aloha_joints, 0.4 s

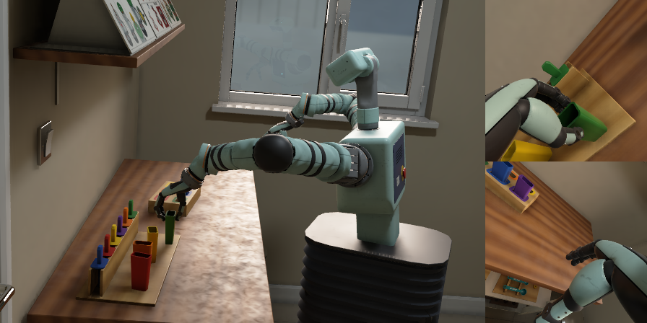R joints 71 89 -42 144 102 -100 106, 407 -230 165, 0 0 -100, 100 0 0, 81, tips 13 -10 103, 18 89 104, 3 90 105. L joints 89 97 -89 120 77 -69 98, 500 381 83, 0 0 -100, -93 -36 0, 23, tips 13 -21 104, 20 -56 105, 6 -57 105. Torso joints 210. Base. Camera -235 1847 691, 33 -91 -26, -93 -36 8
[1.553, 1.690, -1.552, 2.096, 1.348, -1.208, 1.706, 0.28, 0.013, -0.021, 0.104, 0.020, -0.056, 0.105, 0.006, -0.057, 0.105, 1.236, 1.555, -0.726, 2.507, 1.785, -1.740, 1.850, 1.00, 0.013, -0.010, 0.103, 0.018, 0.089, 0.104, 0.003, 0.090, 0.105, 0.210, 0.000, 0.000, 0.000]

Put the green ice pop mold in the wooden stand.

[1.565, 1.699, -1.543, 2.100, 1.373, -1.223, 1.695, 0.07, 0.014, -0.037, 0.101, 0.019, -0.049, 0.103, 0.005, -0.049, 0.103, 1.235, 1.557, -0.725, 2.508, 1.786, -1.739, 1.849, 1.00, 0.013, -0.010, 0.103, 0.018, 0.089, 0.104, 0.003, 0.090, 0.105, 0.210, 0.000, 0.000, -0.001]
